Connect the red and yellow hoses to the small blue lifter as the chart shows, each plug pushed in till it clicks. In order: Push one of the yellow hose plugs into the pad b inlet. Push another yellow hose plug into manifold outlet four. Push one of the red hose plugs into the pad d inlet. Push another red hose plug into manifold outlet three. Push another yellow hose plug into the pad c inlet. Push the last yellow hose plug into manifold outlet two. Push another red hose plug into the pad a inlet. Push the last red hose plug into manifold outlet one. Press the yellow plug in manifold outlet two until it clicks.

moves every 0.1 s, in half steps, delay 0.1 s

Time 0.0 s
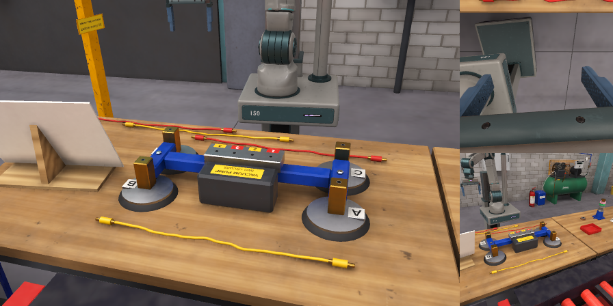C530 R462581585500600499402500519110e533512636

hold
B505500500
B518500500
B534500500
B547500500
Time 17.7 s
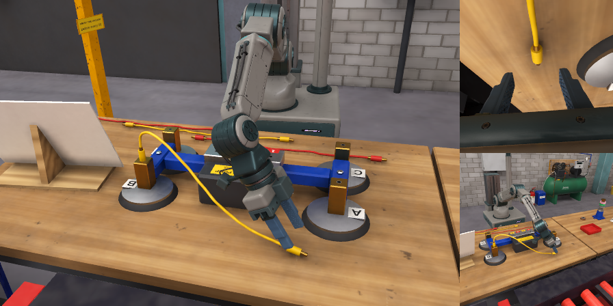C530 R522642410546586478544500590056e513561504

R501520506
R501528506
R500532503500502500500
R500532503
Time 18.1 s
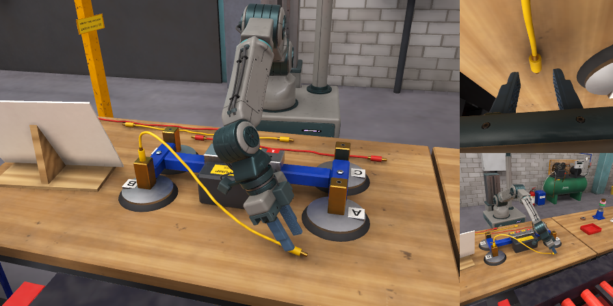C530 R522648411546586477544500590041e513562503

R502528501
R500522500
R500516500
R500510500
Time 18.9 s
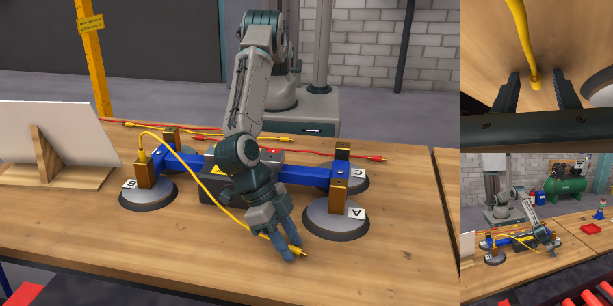C530 R522653411546586477544501590036e513564502

hold
hold
hold
hold
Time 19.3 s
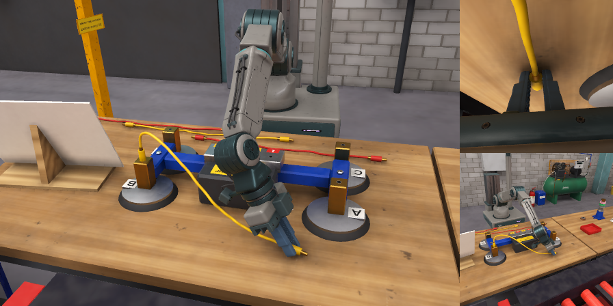C530 R522653412546586477544501590015e513564502

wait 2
R498486499491490503500
R496466502481476506500
R490440515470462511500
R481430528463454515500
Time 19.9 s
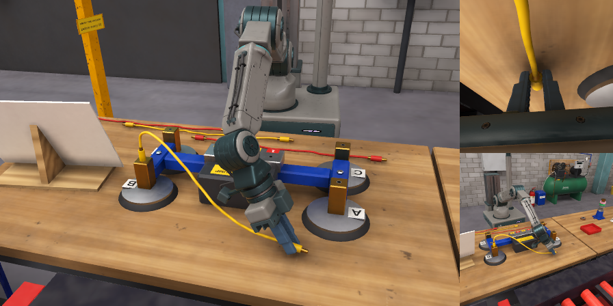C530 R522648412546585474533510594015e511558506

R471428541455446520500
R465432554452442523500
R458438563451442525500
R456444570452442527500
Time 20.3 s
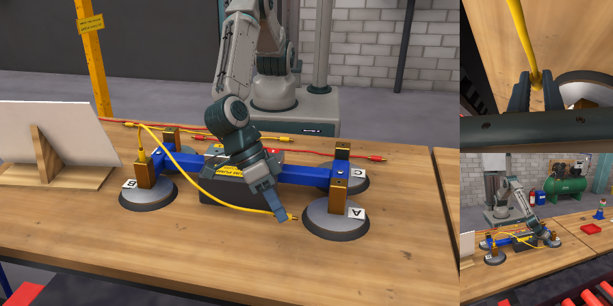C530 R515634421545582464492544589015e503541520

R454450573452444530500
R454454573454444531500
R453456574453444533500
R452460576453446536500
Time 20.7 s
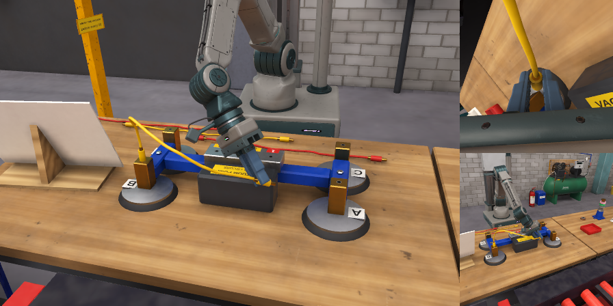C530 R505623437544577454448564557015e495529539

R452462579452448537500
R452466579454448538500
R451470581454448541500
R451474581455450544500
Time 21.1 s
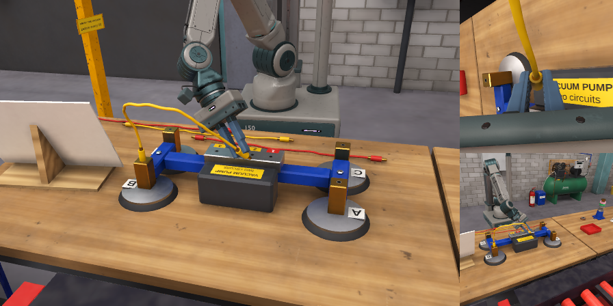C530 R495615454542572444418556510015e490522558

R453482582455452544500
R454494580456452545500
R463512564461458541500
R475526543468468536500
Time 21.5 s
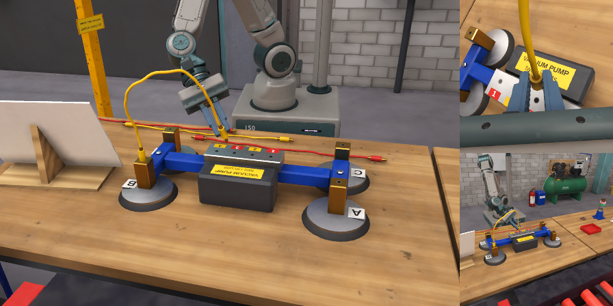C530 R485613471540566436409522466015e488520573

R487530522477478526500
R494526508486486517500e475512504
R499516502
R500506500498498503500
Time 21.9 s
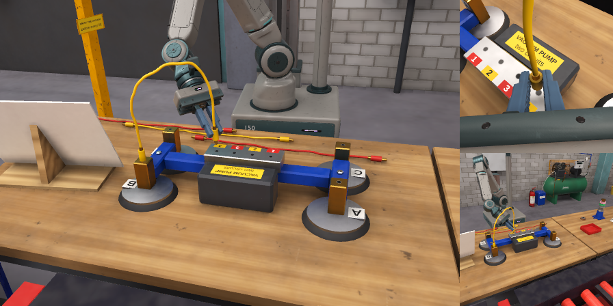C530 R482618475539562432413501451015e482522575

hold
hold
R500506500
R500510503
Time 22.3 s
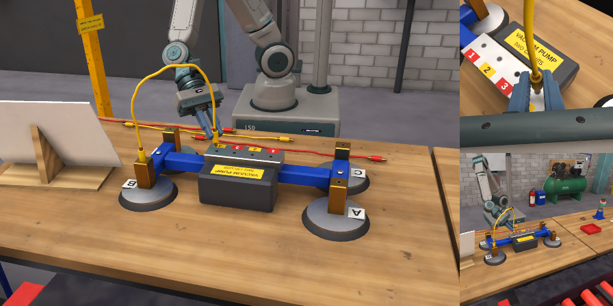C530 R482619475538562432413500451015e482522575

R500514503
R502514501
R500514500
R500512500
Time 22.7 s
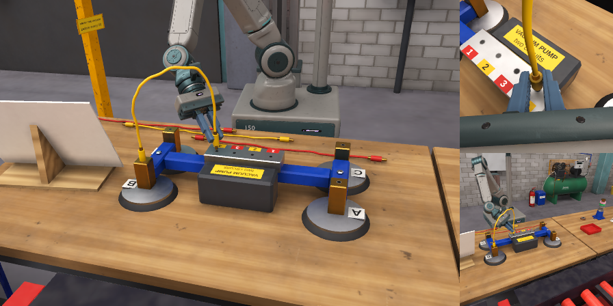C530 R483622476539562432413500451015e479524575

R500510500
R500508500
R500508500
hold
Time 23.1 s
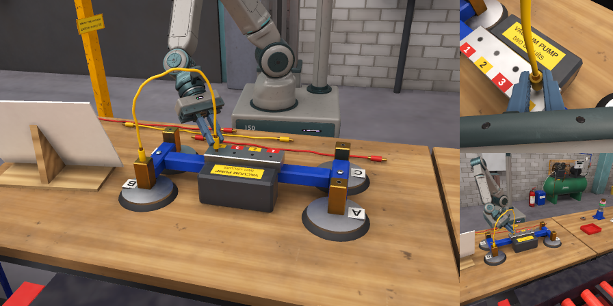C530 R483623475539562432413500451015e478525575

hold
R500512500
R500518500
R500522500
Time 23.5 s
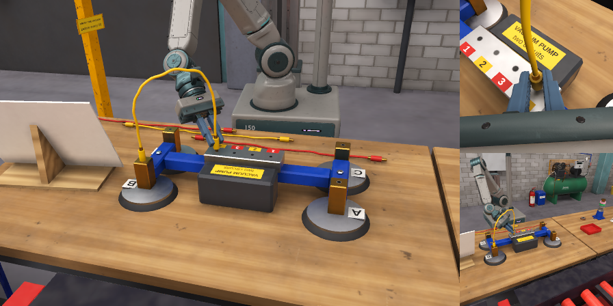C530 R483624476539562432413500451015e476525575

R500524500
R500524500
R500518500
R500514500
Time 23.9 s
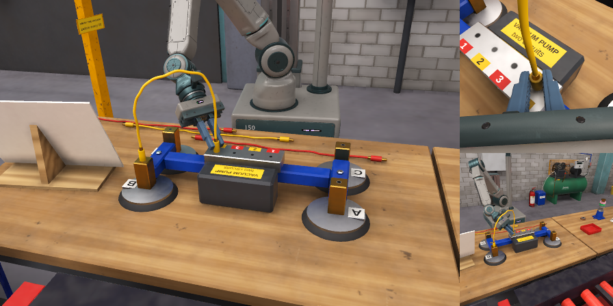C530 R483626476539561431413500451015e474527575

R500508500
R500502500
R500496500
hold
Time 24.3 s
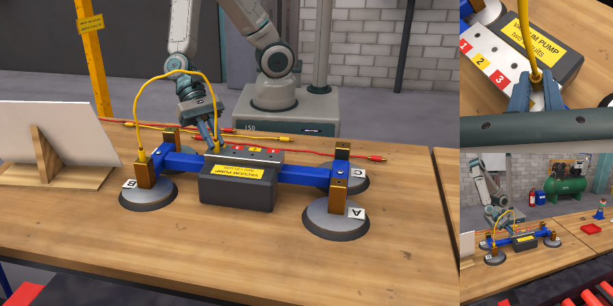C530 R483626476539562432413500451015e476526574

hold
hold
R500500500
hold
hold
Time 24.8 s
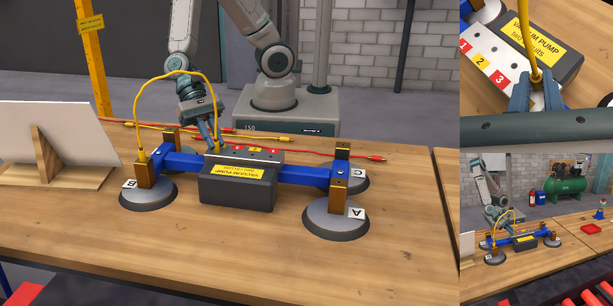C530 R483626475538562432413500451015e476526574

hold
R500500500500500500511
hold
hold
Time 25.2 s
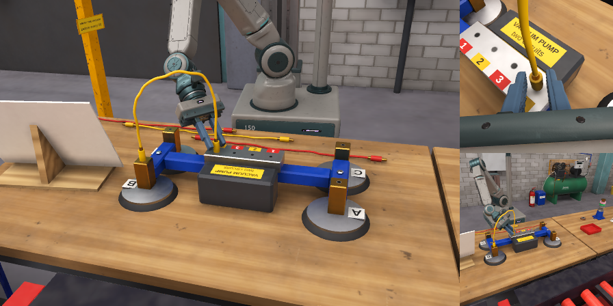C530 R483626475538562432413500451026e476526574

hold
R499500502
R494490513
R486476527502500501500
R476460544505498506500
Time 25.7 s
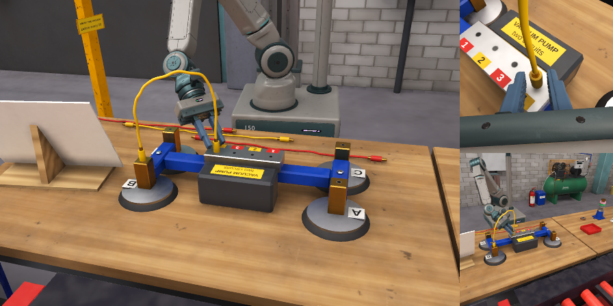C530 R481624478538563432413500451026e479524576

R469448554511494512503
R468438556518492523500
R473436552525488530500
R481442541530484533500
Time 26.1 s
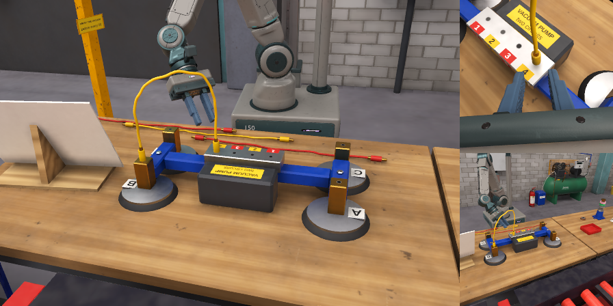C530 R475611490531576442416493446029e500514579

R485448529535480534500
R487452522536480532500
R490450522538478534500
R487446522539478532500
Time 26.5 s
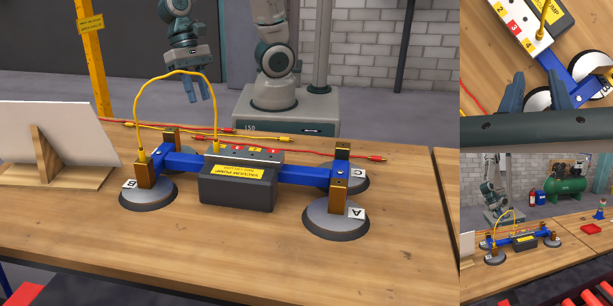C530 R472600495517593468428490432029e512511578

R482446522539478527500
R480474515536480522500
R482512509529482518500
R488530504521488512500
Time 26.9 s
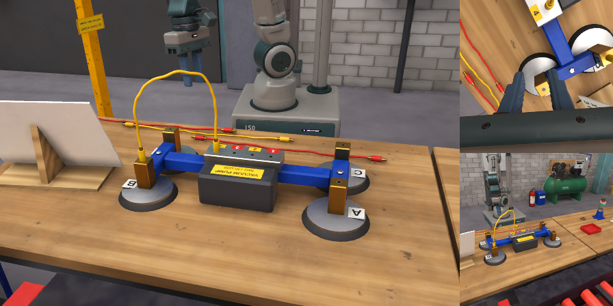C530 R469595499503600494439497420029e510512575

R494528501514492508500
R500518503
R502508501502498501500
hold
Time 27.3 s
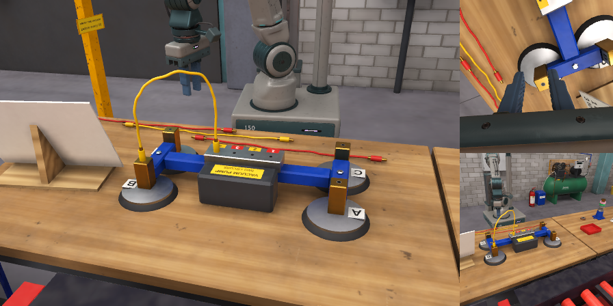C530 R468599499500600500442500418029e507513573

hold
hold
B493500500
B479500500
B463500500
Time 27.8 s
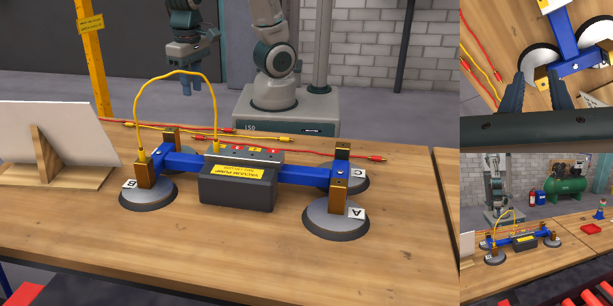C530 R468599501500600500443500418029e508513576

B452500500
B449500499
B453500499
B464500499
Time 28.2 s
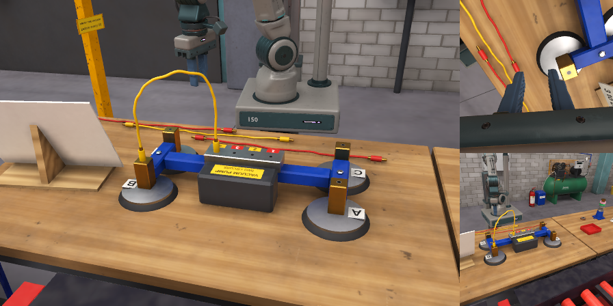C530 R472599521500600500442500418029e512513596

B480500500
hold
hold
hold
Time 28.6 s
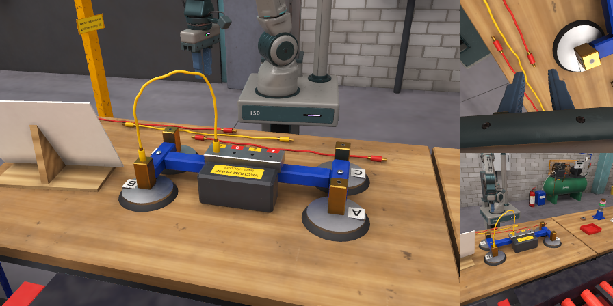C530 R474599528500600500442500418029e513513602

hold
hold
hold
R495514507503496507522
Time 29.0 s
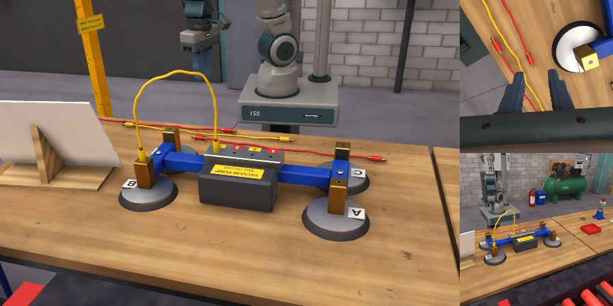C530 R474599528500600500442500418029e513513601

R491532516506492516527
R488554521509488526500
R484572526512486532500
R482586529516482536500
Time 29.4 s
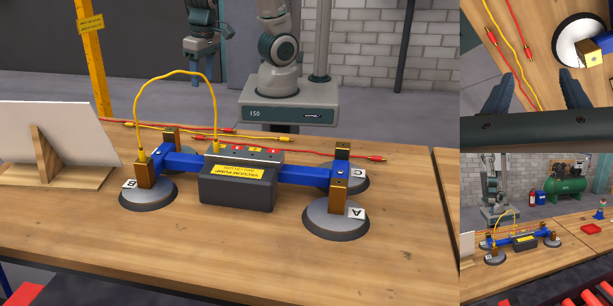C530 R472608531486599505448497415056e514513600

R481592531519482540500
R482594529520482541500
R484592526521482539500
R487582518518484534500
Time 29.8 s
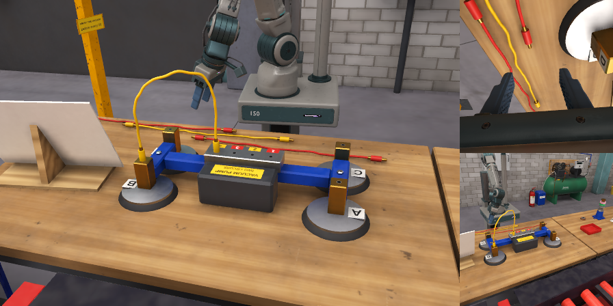C530 R468627537459590514461497408056e508517590

R492570511513488526500
R495550507510492517500
R498534503506496512500e476524464
R499516502503498507500
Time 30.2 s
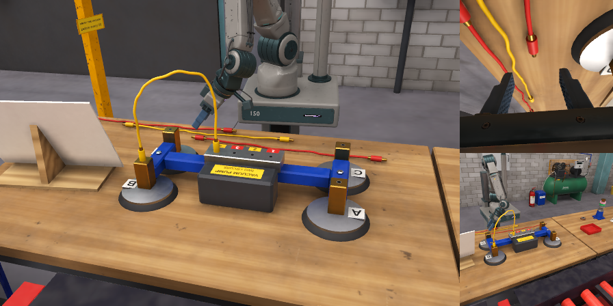C530 R466641540443580519468500405056e502523579

hold
R500500500
hold
hold
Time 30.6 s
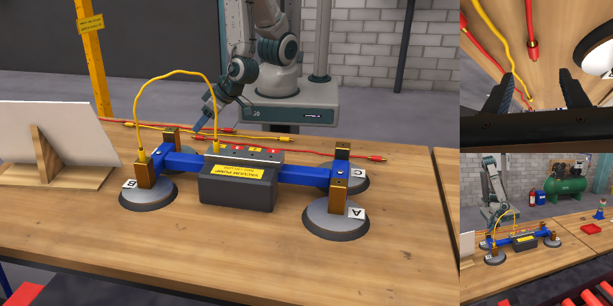C530 R466642540441579519469500405056e501523578

hold
R502510501500500500469
R500522503501502498500
R500530503
R499530502
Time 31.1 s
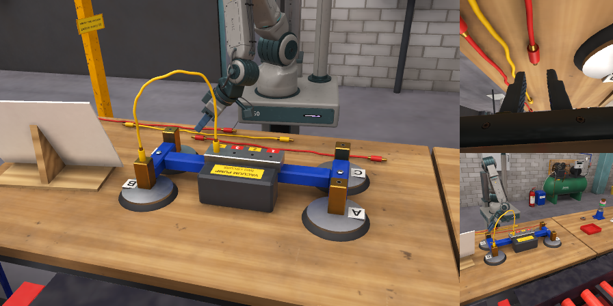C530 R466645540442579520468500405025e499525575

R500530503
R502526501
R500522500
R500518500
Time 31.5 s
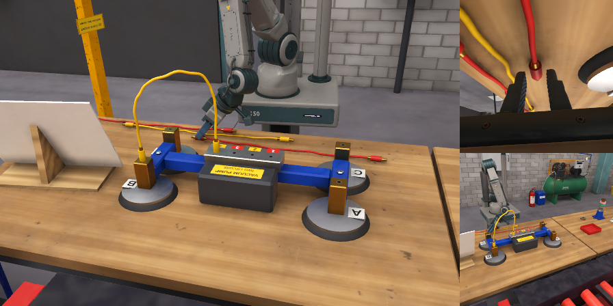C530 R466651540442579520468501405025e497529571

R500514500
R500510500
hold
R500510500501500498476
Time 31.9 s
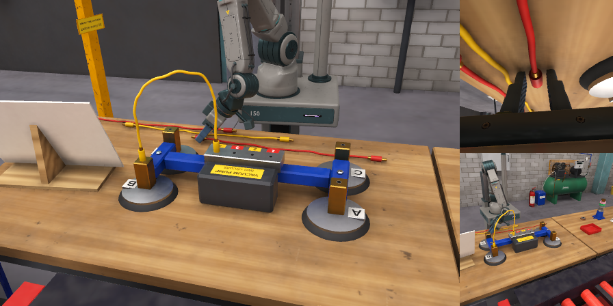C530 R466653540441579520468500405024e496529570

hold
R501510506501500498500
hold
hold
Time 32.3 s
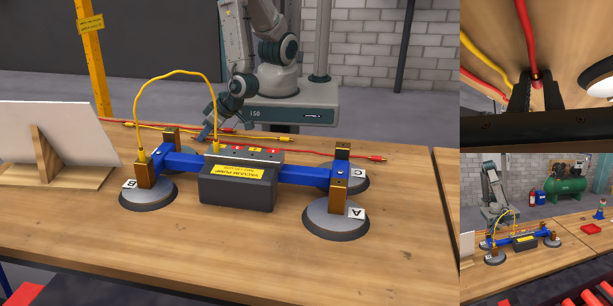C530 R466653540441578519468499405015e496530570

hold
R500490503492504494500
R499468502482506490500
R495438497469510488500
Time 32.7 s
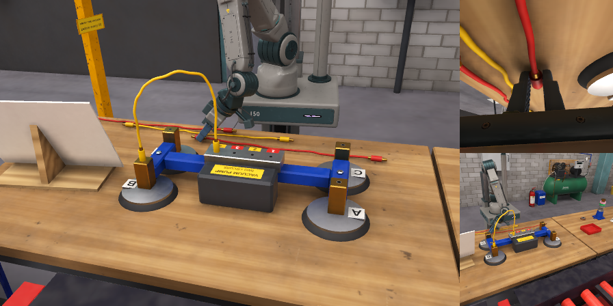C530 R466650540444581516466495406015e498526575

R490422490461512485500
R482416487455516481500
R476418486453518477500
R474424482452518474500
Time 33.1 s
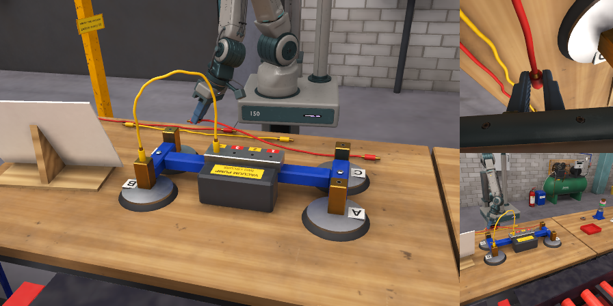C530 R463633538456590494454472416015e510515595

R473432479455520471500
R472442473456520469500
R475450470457520467500
R478456465456520465500e470502540
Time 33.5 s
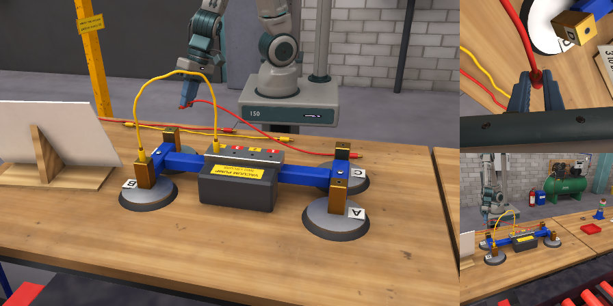C530 R457620533473591470435460436015e514512606

R480462459455520459500
R480468455456520455500
R482472449458518451500
R485480441461518448500
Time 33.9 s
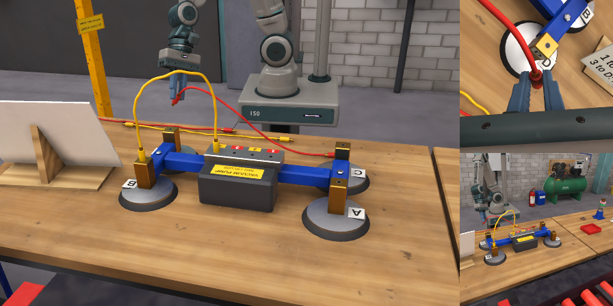C530 R452613523494583445415466459015e499516615

R487490435463516448500
R489506439468512451500
R495524451475510456500
R500532468482506466500
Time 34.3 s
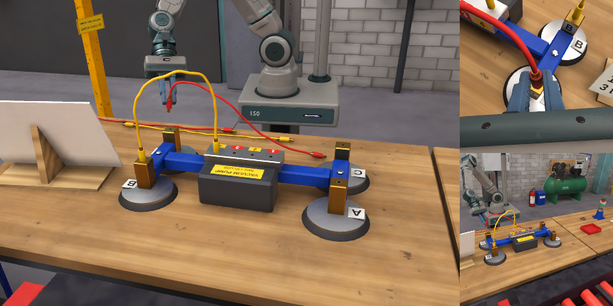C530 R450613511514567427404491473015e475529622

R503530485489504478500
R503520495494502488500
hold
hold
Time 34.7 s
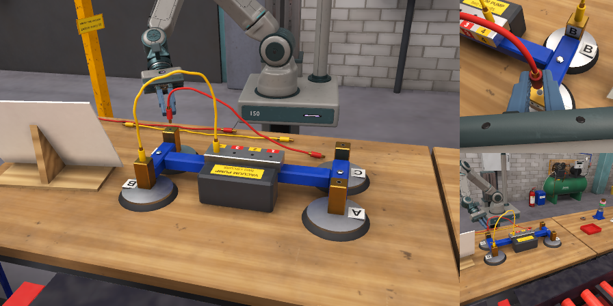C530 R450618509520560423403500475015e467537624

R503500500500500500500
hold
hold
R500500500
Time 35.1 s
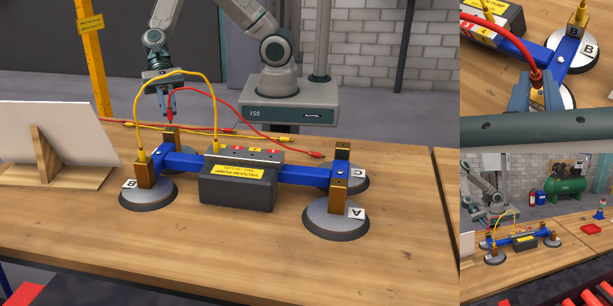C530 R450618509520560423403500475015e467537624

hold
R499504502
R496510502
R495516504
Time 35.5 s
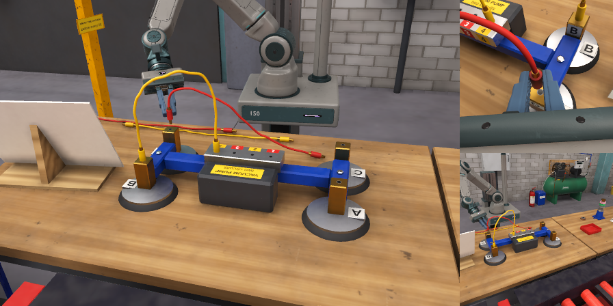C530 R450619509520561423403500475015e466538624

R496518502
R500518500
R500516500
R500514500
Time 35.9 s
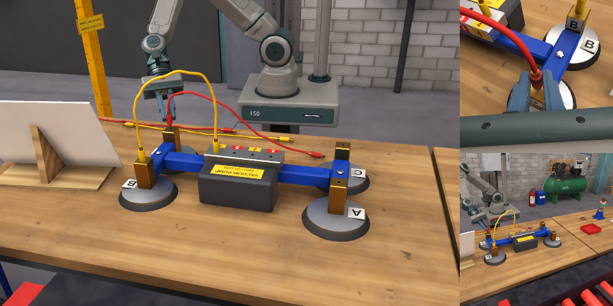C530 R449622510520560423403500475015e464540625

R500510500
R500508500
hold
hold
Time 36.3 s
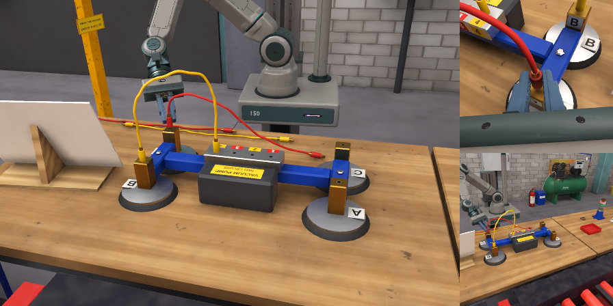C530 R449623510520560423403500475015e463541625

hold
hold
R500512500
R500520500
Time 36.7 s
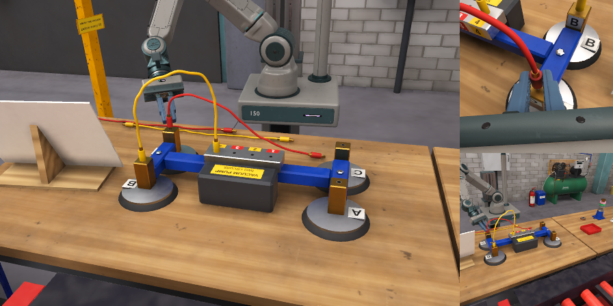C530 R449624510520560423403500475015e462541625

R500524500
R500524500
R500526500
R500520500
